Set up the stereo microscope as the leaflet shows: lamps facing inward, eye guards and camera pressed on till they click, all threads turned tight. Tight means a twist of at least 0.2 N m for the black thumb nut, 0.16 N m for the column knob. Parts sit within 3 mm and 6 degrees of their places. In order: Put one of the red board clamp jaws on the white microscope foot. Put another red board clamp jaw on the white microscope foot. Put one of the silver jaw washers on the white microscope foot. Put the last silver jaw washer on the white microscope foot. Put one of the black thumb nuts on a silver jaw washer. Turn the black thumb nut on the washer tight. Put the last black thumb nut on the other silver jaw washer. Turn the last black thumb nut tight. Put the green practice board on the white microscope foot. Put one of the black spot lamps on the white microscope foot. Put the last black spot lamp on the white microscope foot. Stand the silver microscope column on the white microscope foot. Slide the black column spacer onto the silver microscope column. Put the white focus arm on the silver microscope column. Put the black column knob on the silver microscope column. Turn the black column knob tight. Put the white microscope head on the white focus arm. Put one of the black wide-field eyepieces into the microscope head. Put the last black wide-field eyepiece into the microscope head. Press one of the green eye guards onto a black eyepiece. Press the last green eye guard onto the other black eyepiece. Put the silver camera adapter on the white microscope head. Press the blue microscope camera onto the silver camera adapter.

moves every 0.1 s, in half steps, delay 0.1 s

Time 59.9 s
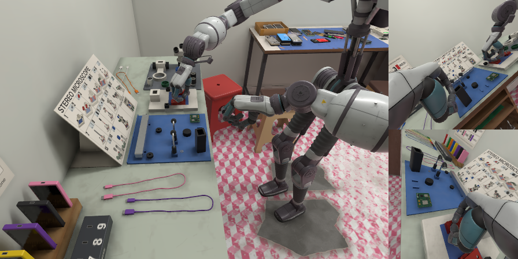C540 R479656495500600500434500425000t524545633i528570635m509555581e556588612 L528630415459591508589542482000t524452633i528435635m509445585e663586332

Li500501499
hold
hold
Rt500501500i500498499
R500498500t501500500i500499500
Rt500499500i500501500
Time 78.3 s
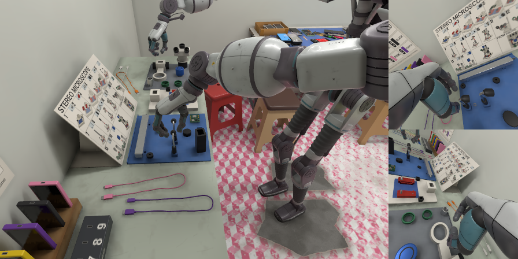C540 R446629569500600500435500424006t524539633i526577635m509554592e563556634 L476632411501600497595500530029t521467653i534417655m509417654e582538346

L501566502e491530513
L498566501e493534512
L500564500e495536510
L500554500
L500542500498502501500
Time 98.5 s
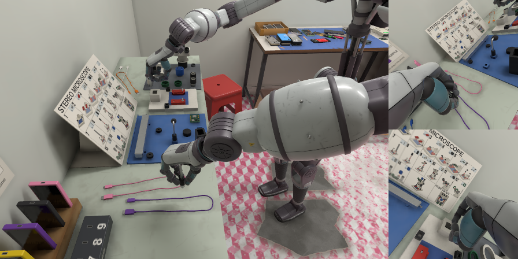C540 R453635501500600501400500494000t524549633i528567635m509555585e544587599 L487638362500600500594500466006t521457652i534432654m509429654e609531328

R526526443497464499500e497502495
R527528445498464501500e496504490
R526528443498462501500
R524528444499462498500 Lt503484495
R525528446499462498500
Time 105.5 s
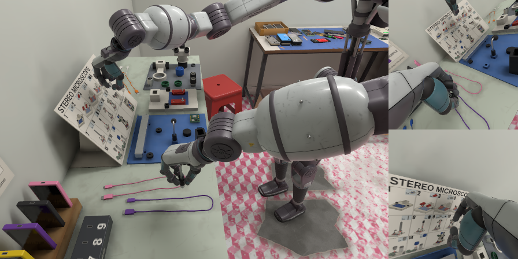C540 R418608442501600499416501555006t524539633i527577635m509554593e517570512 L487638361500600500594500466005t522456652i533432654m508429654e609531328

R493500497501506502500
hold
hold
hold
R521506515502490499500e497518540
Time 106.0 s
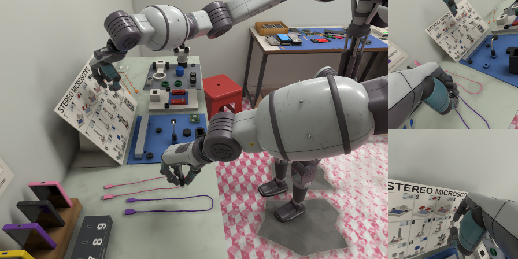C540 R416608442500600500419500558006t524539633i527577635m509554593e517569510 L487638362500600500594500466005t522456652i533432654m508429654e609531328

R547514529503480498500e500540578
R572522546504472495500 Lt503477492
R587522554505466492500
R594524558505464492500
R596528557506464491500e523542618
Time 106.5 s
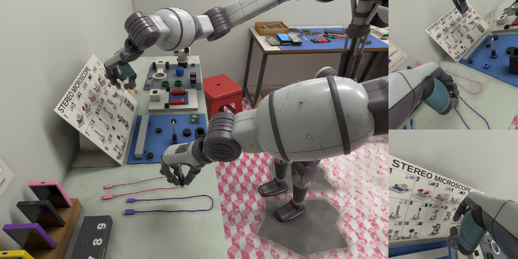C540 R432612452502600504408500539006t524539633i527577635m509554593e520583536 L487638362500600500594500466005t522456652i533432654m508429654e609531328

R595528556506464491500
R593526557506462491500
R596526557505462490500
R596526557505464490500e532512603
R596526557506464491500
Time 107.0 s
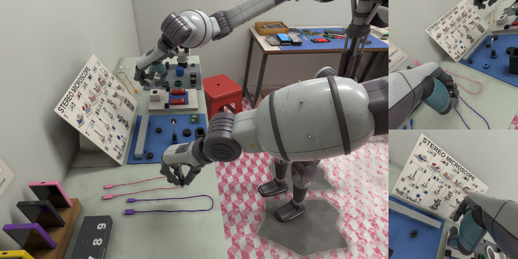C540 R455619465504599510400503509006t524539633i527577635m509554593e527589560 L487638361500600500594500466005t522456652i533432654m508429654e609532328

R596526557506462491500
R595528556506462491500
R595528556506464491500e539492591
R596528553506466491500e540486588
R597530552506468491500e543486582
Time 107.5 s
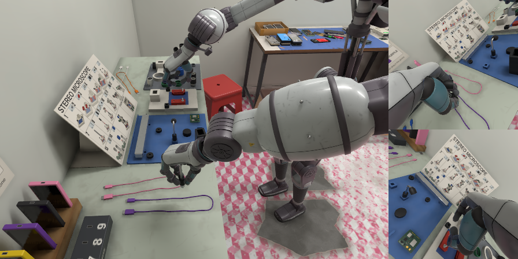C540 R482626481504598518404509474006t524539633i527577635m509554593e539589590 L487638362500600500594500466005t522456652i533432654m508429654e609532328

R598534549507472493500e543486575 Lt502477492
R598538549508474495500
R598540546508474495500
R599542544508476495500
R597542540508480497500
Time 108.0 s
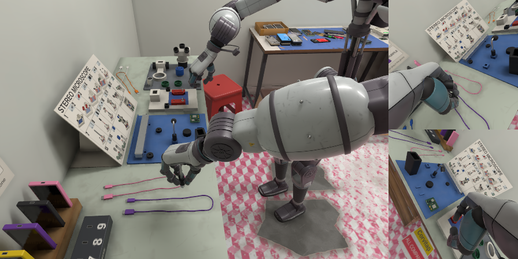C540 R506635493502597526413514453006t524539633i527577635m509554593e548586605 L487638362500600500594500466005t521456653i533432654m508429654e609531328

R597544540508480497500e540490548
R596546538510480496500e534488542
R595548537511482498500e533492536
R589556536509482499500
R582566531508484497500
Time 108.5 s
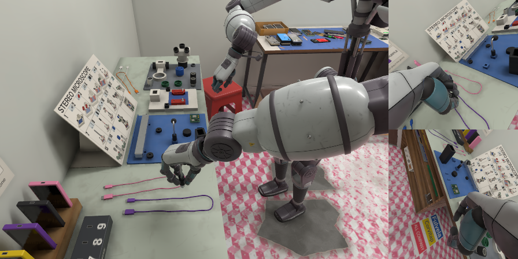C540 R533648505497594534424520438006t524539633i527577635m509554593e561584619 L487638362500600500594500466005t521456653i533432654m508429654e609531328

R568578525508486497500
R552586519506486498500
R535594511504488500500
R521598503504492500500e519532488
R510602496503494501500e511536481
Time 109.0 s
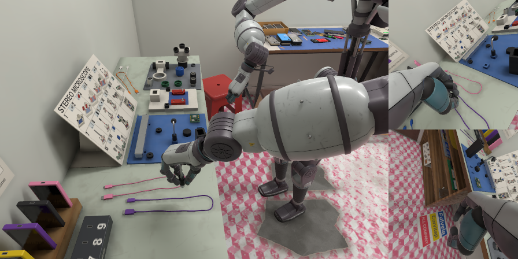C540 R547670510494592539433525431006t524539633i527577635m509554593e569591620 L487638362500600500594500466005t521456653i533432654m508429654e609531328

R501602494503496501500e512538478
R500600496503496501500e513538475
R497598495503496501500e512536474
R498600494500496500500e512538474
R500602493500496500500e512540471
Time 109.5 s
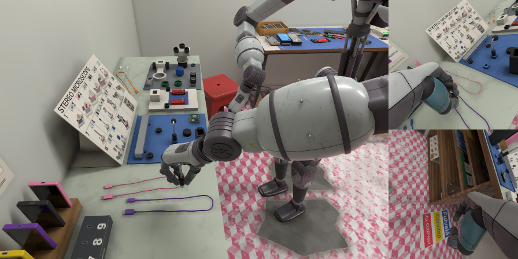C540 R548694509492590542435528429006t524539633i527577635m509554593e571599614 L487638362500600500594500466005t521456653i533432654m508429654e609531328

R498600494501496502500e511540469
R496598493501494502500
R501600494502494499500
R501600494503496501500
R498600494501496502500e513538456
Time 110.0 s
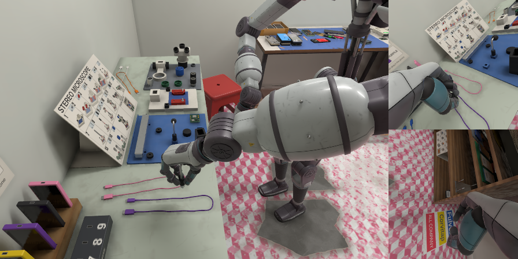C540 R547721508491589544438529427006t524539633i527577635m509554593e574610605 L487638362500600500594500466005t521456653i533432654m508429654e609532328

R498598494501496502500e510536456
R496586493500496500500
R501574494500496500500
R498554497
R499540498500498500500
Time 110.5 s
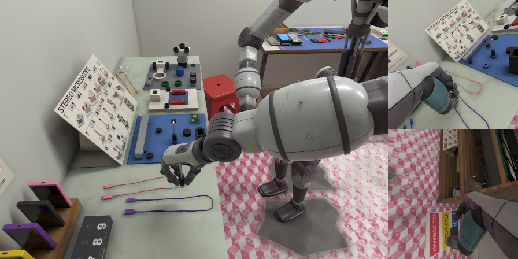C540 R546747507489588546441531426006t524539633i527577635m509554593e578621592 L487638362500600500594500466005t521456653i533432654m508429654e609531328

R502526499
R502514499
hold
R500502500
hold
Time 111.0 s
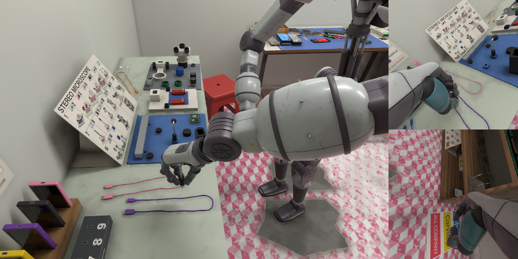C540 R546752506489588546441531425006t524539633i527577635m509554593e578622590 L487638362500600500594500466005t521456653i533432654m508429654e609531328

hold
L500498500
Lt501477491
R503504501 L500496500
R503508501e508512502 L500498500e501502494
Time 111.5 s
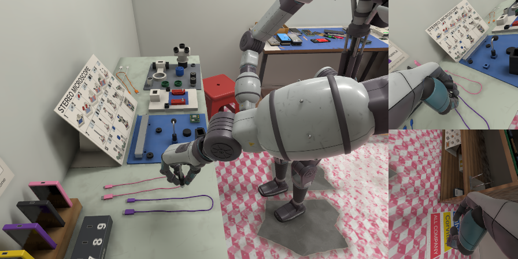C540 R546752506489588546441531425006t524539633i527577635m509554593e578623590 L487638362500600500594500466005t521456652i533432654m508429654e609531328

R506510501e515518505 Lt501480492i497512495m500512493e502504492
R506512501e516520506 Lt501485495i498509496m500509495
R496510500e512520504 L497490499e504502491
R498516501e511522502 Lt501483494m500510495e504506491
R506522501e512528504 Le502512489
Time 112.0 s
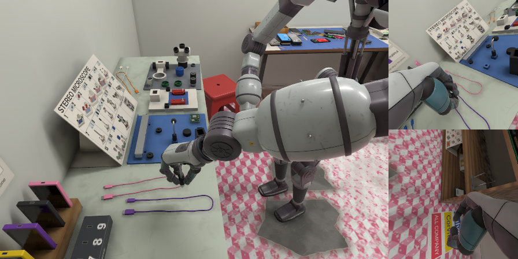C540 R547755507489588546441531425006t524539633i527577635m509554593e581626591 L487637361500600500594500466006t521457652i533432654m508429653e610532326

R500520500e512528504 Le504512488
R501522502e512530504 Le506514487
R500524500500500500500e512532504 Le506516487
R500528500e511536502 Le506518487
R499528498e509538504 Le506520487
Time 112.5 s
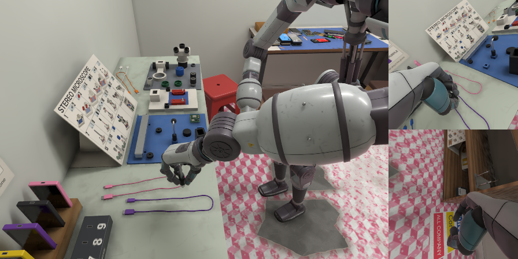C540 R548763507489588546441532425006t524539633i527577635m509554593e585636592 L487638362500600500594500466006t521457652i534432654m509429654e611537323

R500530500e510540505 Le509522487
R500532500e512542504 Le509526487
R498534501e512544504 Le509526487
R496534498e511544502 Le508528490
R497536499e511546502 Le508530490
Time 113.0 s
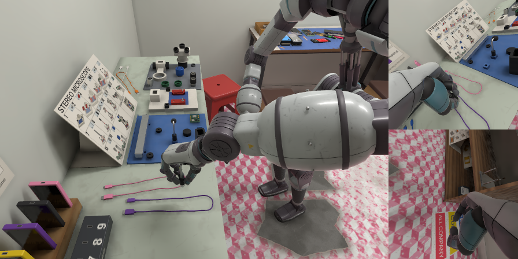C540 R548771507489588546441532425006t524539633i527577635m509554593e588645593 L487637361500600500594500466006t521457652i534432654m509429654e613542320

R496538500e511546502 Le508530490
R500542500e513548501 Le508532490
R499540498e514548500 Le509532492
R499542498e513548499 Le507532493
R497542499e513546499 Le507532493
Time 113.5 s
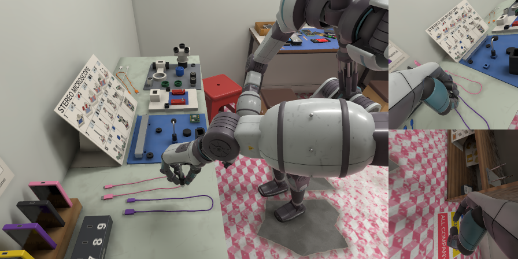C540 R548782507489588546441532425006t524539633i527577635m509554593e591657593 L487637362500600500594500466006t521457652i534432654m509429654e615551317

R497544499e512546497 L500500500e506530494
R497544499e514546496 Le506530494
R500546500e514546496 Lt502483495e504530495
R500544500e514546496 Le504530495
R498544501e512544497 Le505530497
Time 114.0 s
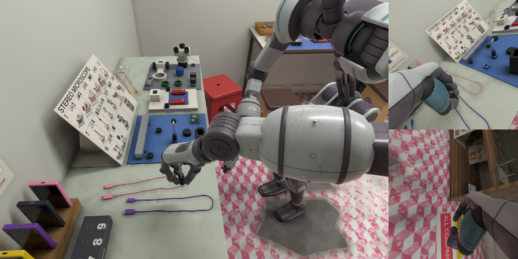C540 R548794507489588546441532425006t524539633i527577635m509554593e594670592 L487637361500600500594500466006t521457652i534432654m509429654e616559316

R499542498e511542498 Le505530497
R497540499e511542498 Le505530497
R499542498e512542497 L500500500e502530496
R500542500e511542498 Le502530496
R500542500e511542498 Le502530496
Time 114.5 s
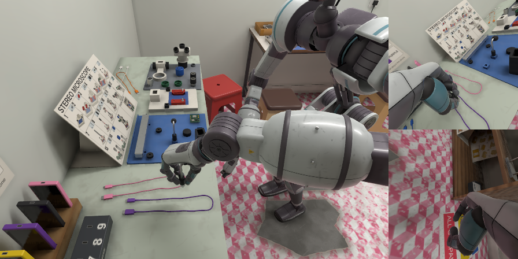C540 R547805506489588546441532425006t524539633i527577635m509554593e597681591 L487637361500600500594500466006t521457653i534432654m509429654e618567315

R500542500e511542498 Le502530496
R500542500e511542495 Le501530497
R498540501e510542496 Le501528497
R500540500e510542496 Le501530497
R500542500e510542496 L500500500e501530497
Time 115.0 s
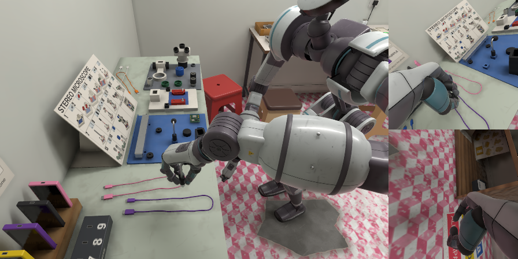C540 R547816507489588546441532425006t524539633i527577635m509554593e599693590 L487637362500600500594500466006t521457653i534432654m509429654e618575314

R500542500e510542496 Le501530497
R500542500e510542496 Le498532497
R502542499e511542498 Lt503482494e498532497
R500542500e511544498 Le498532497
R499540498e511544498 Le498532497
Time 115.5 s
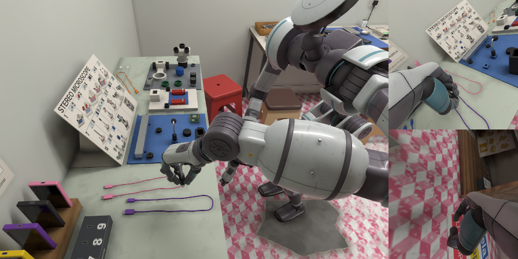C540 R547828507489588546441532425006t524539633i527577635m509554593e602706589 L487637361500600500594500466006t521457653i534432654m509429654e618585313

R499540498e511544498 Le496534498
R500538500e509542499 Le496534498
R501538502e510542501 L500500500e496534498
R500536500e510542501 Le495532496
R500534500e510540501 Le495532496
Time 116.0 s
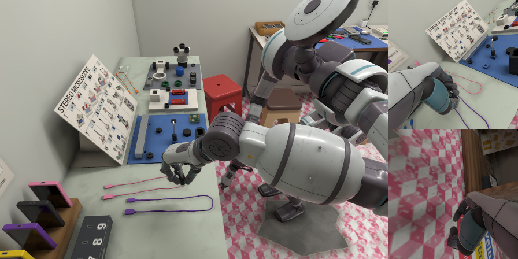C540 R547837506489588546442532425006t524539633i527577635m509554593e604715589 L487637362500600500594500466006t521457653i534432654m509429654e617592312

R498532501e509536499 L500500500e493528497
R500530500e509532499 Le494526499
R500528500501500502500e510530496 L500502500e494524499
R500526500e510528496 Le494522499
R500524500e510526496 Le494520499
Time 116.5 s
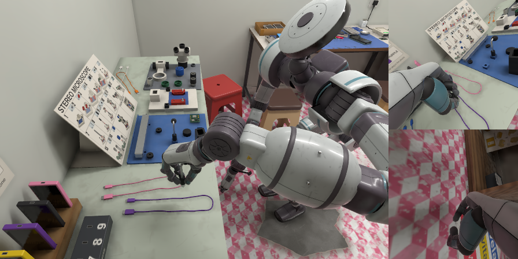C540 R547845506489588546441531425006t524539633i527577635m509554593e607725589 L487637362500600500594500466006t521457653i534432654m509429654e616600312

R499520498e510524496 Le494518499
R499518498e510520496 Le496516498
R498516501e510518496 L500502500e497514499
R500514500e511514498 Le497512499
R500512500e511512498 L500502500
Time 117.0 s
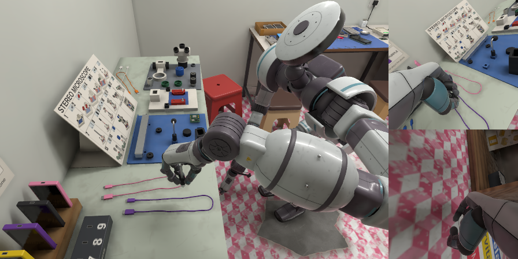C540 R547850506489588546441531425006t524539633i527577635m509554593e609731588 L487638362500600500594500466006t521457653i534432654m509429654e615604311

R500510500e511510495
R500508500e511508495 L500502500
Re510504496
R500502500498500501500
hold
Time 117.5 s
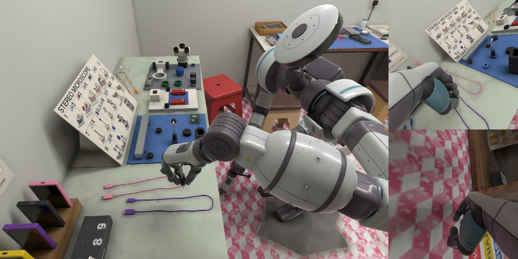C540 R547852506488588546441531425006t524539633i527577635m509554593e612733587 L487638362500600500594500466006t521457653i534432654m509429654e615606311

hold
hold
hold
Re471498511
Re445494521
Re434490523
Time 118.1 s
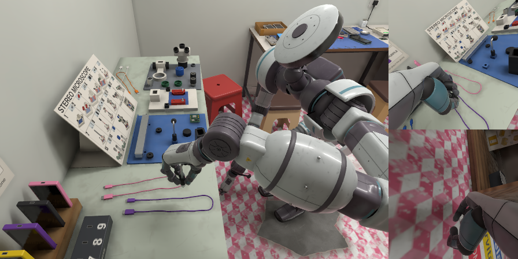C540 R546852506488588546441530425006t524539633i527577635m509554593e606732589 L487638361500600500594500466006t521457653i534432654m509429654e615606311

Re434490519
R500500500e434490516
Re435490513
Re435488510
Re436488508
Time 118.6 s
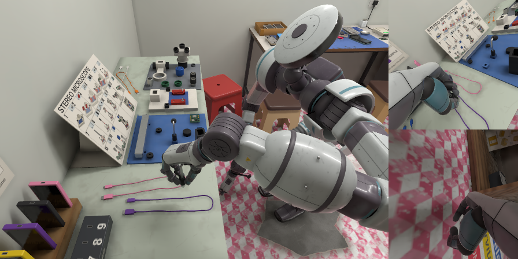C540 R546852506488588546441530425006t524539633i527577635m509554593e593730593 L487638362500600500594500466006t521457653i534432654m509429654e615606311

Re437488505
R497500492502498503500e450494496
R487494468504492517500e482512479
R478488447504488528500e509526461
R476486440505488535500e519530455
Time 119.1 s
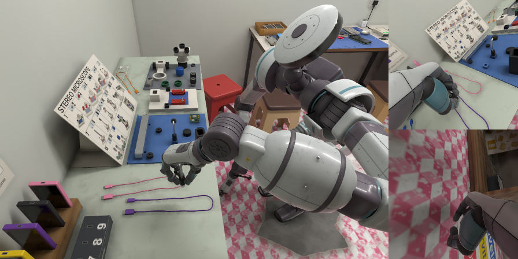C540 R544851502479586546441527423006t524539633i527577635m509554593e580729592 L487638362500600500594500466006t521457653i534432654m509429654e615606311

R474486441507486536500
R476488440507486536500
R473488439507486536500
R473488439507486536500e502526447
R474488441507486536500e476522444
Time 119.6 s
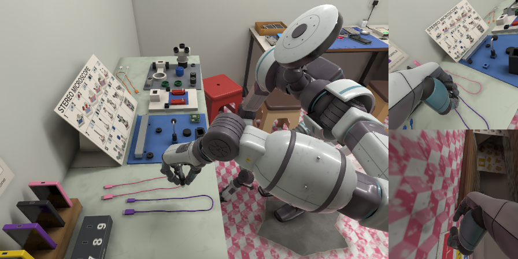C540 R535846485445570546445512417006t524539633i527577635m509554593e584738576 L487638362500600500594500466006t521457653i534432654m509429654e615606311

R474488441505486537500e463518443
R472490442505484535500e465516437
R472490442505486535500e489518438
R476492451505488530500e503518448
R490496473e506510472
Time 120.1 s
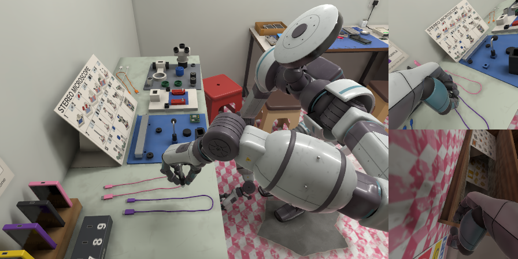C540 R527843469421547540455500411006t524539633i527577635m509554593e579743560 L487638362500600500594500466006t521457653i534432654m509429654e615606311

R496498493500498504500 Lt504482494i498508497
hold
R501502502
hold
Lt503481494i497510497m499511495
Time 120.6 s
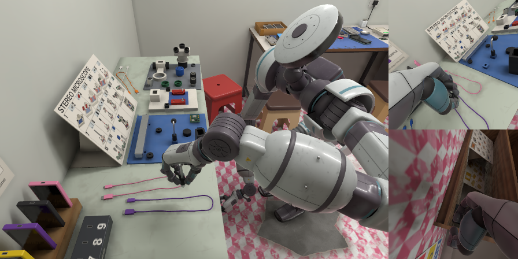C540 R526842468420545540455499411006t524539633i527577635m509554593e579744559 L487638362500600500594500466006t522457653i534432654m509429654e615606311

R499502503
Lt503480493i497511496m499511494
Lm499512494
Lt503479492
hold
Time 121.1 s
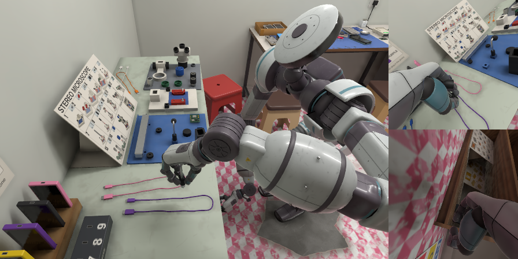C540 R526843469420545540455499411006t524539633i527577635m509554593e579743560 L487638362500600500594500466005t522456652i533432655m508429654e615606311

hold
Rt509505502i499509504m499500504
Rt538522501i498536512m498507530
Rt555542489i503568505m496554560
Rt549559472i510578486m497618538
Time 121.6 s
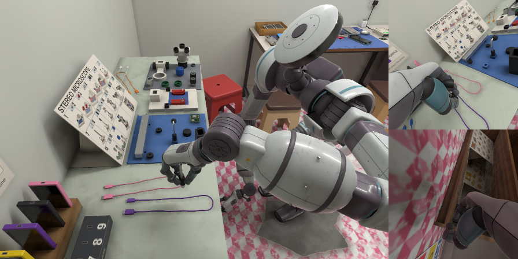C540 R526843469420545540455499411011t561559635i525616648m506565629e579743560 L487638362500600500594500466005t522456652i533431655m508429654e615606311

Rt519564458i510560474m497623498
Rt493550466i509530479m503578471
Rt492525480i504507494m502517488
R500500500t492507496i502496504m502495504
Rt495492510i502486512m501455525
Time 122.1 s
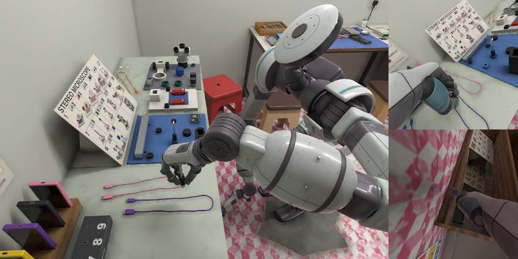C540 R526843469420545540455499411032t579625591i537673624m506683632e579743560 L487638362500600500594500466005t522456652i533431655m508429654e615606311

Rt488483520i503474520m501393508
Rt478476522i503470520m501378454
Rt473481515m501418429
Rt480488506m501476447 Lt502479492i498512495
Rt489497500i500495502
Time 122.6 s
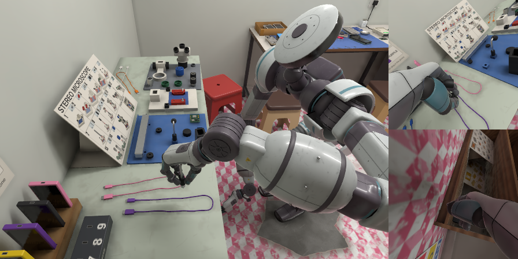C540 R526843469420545540455499411000t551601617i540639648m507548594e579743560 L487638362500600500594500466005t522456652i533431655m508429654e615606311

Rt495496502m500500492
R498502501t499497501m500501494 Li497512495m500512494
R491516508496502493500 Lt502478492
R479534516492504484500
R472544520489504479500
